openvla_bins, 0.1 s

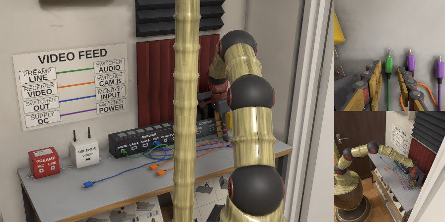R 243 99 1694, 15 89 44, 24 40 -89, 27. Camera 1498, 0 -93 -36

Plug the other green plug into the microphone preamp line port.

128 128 128 128 128 129 0
